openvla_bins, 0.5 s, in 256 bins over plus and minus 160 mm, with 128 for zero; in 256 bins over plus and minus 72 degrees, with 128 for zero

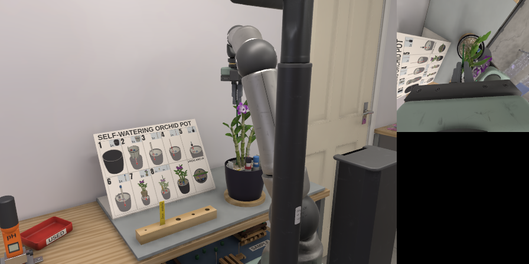R 140 -112 1137, 2 97 25, 92 8 -38, 5. Base. Camera 562, -2 -97 -25

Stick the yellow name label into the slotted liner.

127 116 124 128 128 128 47 128 128 128
